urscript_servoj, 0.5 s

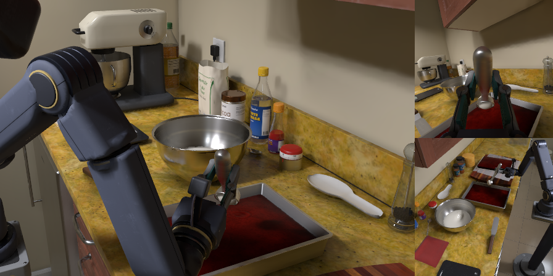R joints 58 48 4 112 89 107 28, 494 -169 219, 70 64 32, 70 -71 -12, 26. Camera 151 -779 563, 43 82 -37, 89 -46 1
servoj([1.0062, 0.8347, 0.0692, 1.9588, 1.5533, 1.8719, 0.4967])
rq_move(187)

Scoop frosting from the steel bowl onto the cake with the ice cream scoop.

servoj([1.0385, 0.9342, 0.0865, 1.9188, 1.5656, 1.9301, 0.4875])
rq_move(255)
